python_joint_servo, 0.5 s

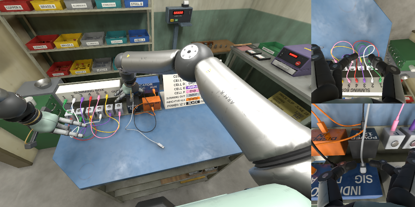R joints 101 -6 -123 54 -58 11 63, 719 23 986, 33 2 -94, -5 100 0, 27, tips 0 -24 128, 23 102 129, 0 21 130, -23 101 131. L joints 112 69 -110 120 -77 -1 41, 491 342 1035, 21 -4 -98, 17 98 -1, 24, tips 0 22 144, 23 -101 131, 0 -20 147, -23 -102 129. Torso joints 789. Base. Camera 135 -12 1516, 68 -13 -72, -19 -98 0
right.servo_j([1.763, -0.106, -2.138, 0.942, -1.013, 0.195, 1.097])
right.gripper.move(0.027)
right.move_thumb(0.000, -0.024, 0.128)
right.move_index(0.023, 0.102, 0.129)
right.move_middle(0.000, 0.021, 0.130)
right.move_ring(-0.023, 0.101, 0.131)
left.servo_j([1.958, 1.197, -1.914, 2.096, -1.347, -0.010, 0.714])
left.gripper.move(0.024)
left.move_thumb(0.000, 0.022, 0.144)
left.move_index(0.023, -0.101, 0.131)
left.move_middle(0.000, -0.020, 0.147)
left.move_ring(-0.023, -0.102, 0.129)
torso.move(0.789)
base.move(0.000, 0.000, 0.000)

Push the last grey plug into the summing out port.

right.servo_j([1.818, -0.052, -2.092, 1.076, -1.049, 0.159, 1.138])
right.move_thumb(0.000, -0.023, 0.129)
right.move_index(0.023, 0.103, 0.129)
right.move_middle(0.000, 0.021, 0.131)
right.move_ring(-0.023, 0.104, 0.128)
left.servo_j([1.958, 1.198, -1.914, 2.098, -1.348, -0.010, 0.716])
left.gripper.move(0.025)
left.move_thumb(0.000, 0.023, 0.145)
left.move_index(0.023, -0.103, 0.129)
left.move_ring(-0.023, -0.102, 0.130)
